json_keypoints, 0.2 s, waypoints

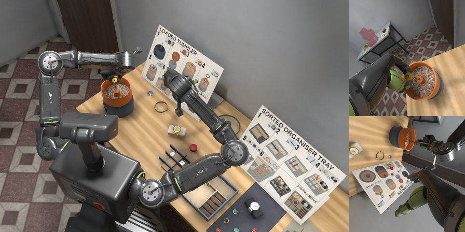R 498 -113 358, 82 -17 -55, -1 95 -31, 96, tips 15 -12 123, 21 106 124, 4 106 125, -13 107 122, -28 104 102. L 476 221 215, 0 3 -100, -13 -99 -3, 20, tips 14 -26 124, 24 -61 125, 6 -62 125, -10 -42 56, -22 -42 51. Base. Camera -410 -533 1522, 51 26 -82, 44 -90 -1
{"right": {"points": [399.8, -92.3, 424.4, 498.2, -168.3, 376.2, 497.0, -58.1, 339.9], "thumb": [15.0, -12.1, 123.1], "index": [21.1, 105.7, 124.2], "middle": [4.0, 106.4, 125.3], "ring": [-12.5, 106.7, 121.6], "little": [-28.1, 104.4, 102.2]}, "left": {"points": [476.5, 216.6, 335.1, 473.8, 200.5, 214.5, 479.1, 240.5, 215.8], "thumb": [14.3, -26.4, 123.9], "index": [23.9, -61.1, 125.1], "middle": [6.2, -62.5, 124.9], "ring": [-10.0, -42.0, 56.0], "little": [-22.0, -42.1, 50.8]}, "base": [0.0, 0.0, 0.000]}

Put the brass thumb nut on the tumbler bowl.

{"right": {"points": [399.0, -92.8, 424.5, 497.5, -168.7, 376.5, 496.4, -58.6, 340.1], "thumb": [14.9, -12.0, 123.1], "index": [21.1, 105.6, 124.3], "ring": [-12.6, 106.7, 121.6]}, "left": {"points": [476.4, 214.4, 327.4, 475.6, 205.7, 207.0, 478.8, 231.9, 208.0], "thumb": [16.8, -43.8, 119.4], "index": [22.4, -53.4, 122.8], "middle": [6.3, -54.4, 121.9], "ring": [-10.5, -41.5, 56.6], "little": [-21.4, -41.7, 51.0]}, "base": [0.0, 0.2, 0.001]}
